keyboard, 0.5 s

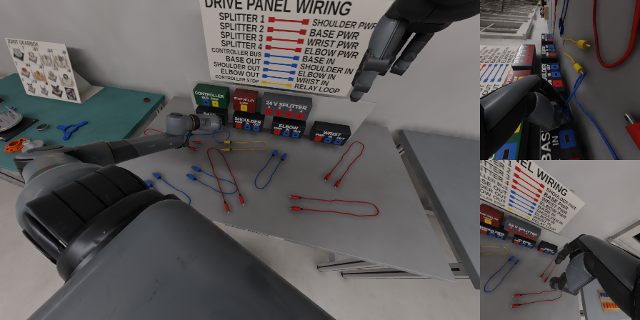R 202 139 257, 0 100 0, 58 0 82, 16, tips 17 24 124, 26 69 125, 6 44 75, -13 40 67. L -111 530 607, 15 63 76, -99 14 8, 1, tips 17 -34 123, 25 -59 124, 6 -45 63, -14 -43 56. Base. Head 35 54. Camera 583, 0 80 59, 100 0 0

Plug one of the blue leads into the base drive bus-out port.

R> x1 L> a1 r1 s4 x1
